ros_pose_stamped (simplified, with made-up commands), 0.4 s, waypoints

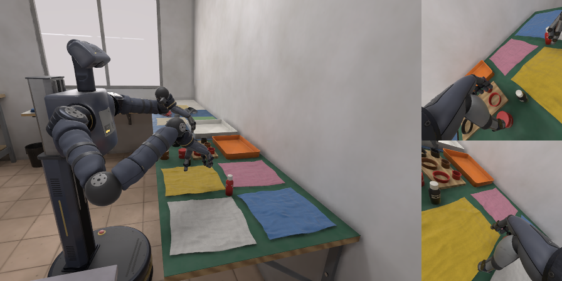R 528 -161 111, -4 8 -100, 87 49 0, 83, tips 15 -2 125, 21 95 127, 4 97 125, -12 97 122, -27 94 107. L 461 139 179, 3 -4 -100, -100 1 -3, 80, tips 15 0 125, 21 -94 125, 4 -95 125, -12 -95 121, -27 -94 108. Base. Camera 518 -1020 522, 8 94 -33, 100 -7 3
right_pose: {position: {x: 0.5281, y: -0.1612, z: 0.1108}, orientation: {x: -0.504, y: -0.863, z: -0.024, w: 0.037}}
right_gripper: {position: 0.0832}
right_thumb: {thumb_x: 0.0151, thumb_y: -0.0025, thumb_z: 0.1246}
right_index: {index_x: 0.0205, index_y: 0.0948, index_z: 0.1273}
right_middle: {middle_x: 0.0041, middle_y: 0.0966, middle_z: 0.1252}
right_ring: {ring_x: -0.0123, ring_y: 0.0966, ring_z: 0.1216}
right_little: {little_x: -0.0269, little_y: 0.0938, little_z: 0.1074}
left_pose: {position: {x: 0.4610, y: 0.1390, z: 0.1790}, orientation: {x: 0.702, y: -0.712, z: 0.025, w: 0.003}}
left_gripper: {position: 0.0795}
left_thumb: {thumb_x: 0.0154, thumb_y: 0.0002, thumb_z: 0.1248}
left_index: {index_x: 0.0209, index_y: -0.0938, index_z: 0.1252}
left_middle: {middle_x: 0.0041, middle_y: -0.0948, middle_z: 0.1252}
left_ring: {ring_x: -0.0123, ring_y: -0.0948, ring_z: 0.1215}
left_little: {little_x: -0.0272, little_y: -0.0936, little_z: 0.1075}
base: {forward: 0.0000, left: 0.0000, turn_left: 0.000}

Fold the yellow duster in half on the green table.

right_pose: {position: {x: 0.5287, y: -0.1615, z: 0.0915}, orientation: {x: -0.504, y: -0.862, z: -0.025, w: 0.037}}
right_gripper: {position: 0.0790}
right_thumb: {thumb_x: 0.0152, thumb_y: 0.0008, thumb_z: 0.1248}
right_index: {index_x: 0.0210, index_y: 0.0964, index_z: 0.1254}
right_middle: {middle_x: 0.0041, middle_y: 0.0926, middle_z: 0.1252}
right_ring: {ring_x: -0.0123, ring_y: 0.0926, ring_z: 0.1216}
right_little: {little_x: -0.0280, little_y: 0.0942, little_z: 0.1077}
left_pose: {position: {x: 0.4761, y: 0.0791, z: 0.1705}, orientation: {x: 0.696, y: -0.717, z: 0.034, w: 0.008}}
left_gripper: {position: 0.0633}
left_thumb: {thumb_x: 0.0155, thumb_y: -0.0159, thumb_z: 0.1243}
left_index: {index_x: 0.0209, index_y: -0.0839, index_z: 0.1256}
left_middle: {middle_x: 0.0041, middle_y: -0.0885, middle_z: 0.1252}
left_ring: {ring_x: -0.0123, ring_y: -0.0908, ring_z: 0.1215}
left_little: {little_x: -0.0280, little_y: -0.0919, little_z: 0.1082}
